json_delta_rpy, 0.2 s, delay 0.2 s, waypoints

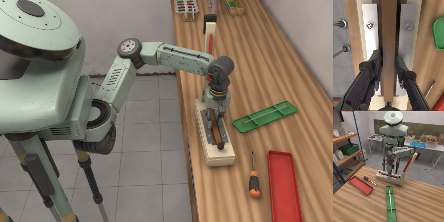R 650 141 87, 0 0 -100, 100 4 0, 25. Base. Camera 443 -657 889, 2 73 -68, 100 -4 -1

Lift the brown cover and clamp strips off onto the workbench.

{"arm": {"position": {"x": 0.0, "y": 0.0, "z": -4.5}, "rotation": {"roll": -0.4, "pitch": 0.0, "yaw": -0.1}, "grip": 0.18}, "base": {"forward": 0.1, "left": 0.2, "turn_left": 0.0}}
